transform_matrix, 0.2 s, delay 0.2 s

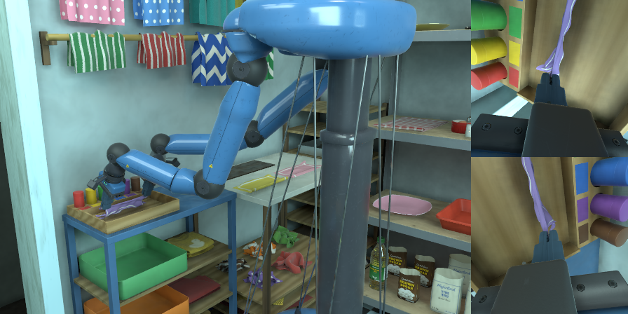R 585 219 793, 46 0 -89, 89 0 46, 2. L 583 392 790, 47 0 -88, -88 -1 -47, 2. Base. Camera -752 1151 1323, 66 -71 -24, -73 -68 -1
right matrix: -0.001 0.886 0.464 0.585 1.000 -0.002 0.005 0.219 0.005 0.464 -0.886 0.793; gripper: 0.002
left matrix: 0.009 -0.884 0.468 0.583 -1.000 -0.008 0.004 0.392 0.000 -0.468 -0.884 0.790; gripper: 0.002
base: 0.000 0.000 0.000

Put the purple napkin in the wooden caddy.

right matrix: 0.000 0.884 0.468 0.565 1.000 -0.001 0.001 0.219 0.001 0.468 -0.884 0.776; gripper: 0.003
left matrix: 0.010 -0.884 0.467 0.564 -1.000 -0.009 0.004 0.391 0.001 -0.467 -0.884 0.772; gripper: 0.003
